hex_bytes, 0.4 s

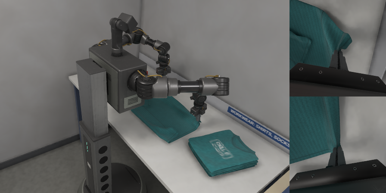R 427 979 1289, 16 98 11, 79 -19 58, 3. L 205 914 1706, 8 100 5, 95 -9 31, 3. Base. Camera 1046, 3 53 84, 100 -6 0

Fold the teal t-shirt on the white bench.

7FD70B78C7117FB801FFB74A5C36FE76B82E605FF2800800800
